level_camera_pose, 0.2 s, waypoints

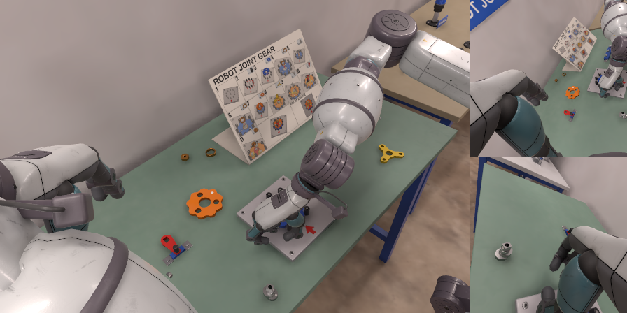R 30 756 467, 1 100 -1, -99 1 -11, 18, tips 24 31 133, 25 85 135, 8 54 93. L -196 341 231, 0 100 -1, 8 -1 -100, 119, tips 21 14 152, 30 -130 154, 6 -130 154. Base. Camera 820, -7 70 71, 100 9 0
R508689367501600499401501489018t500500500i500500500m500500500 L451585308500600499508499400119t500500500i500500500m500500500 B500500500

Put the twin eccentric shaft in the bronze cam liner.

R504688351499600500402499520019 L451585307500600500508500400119
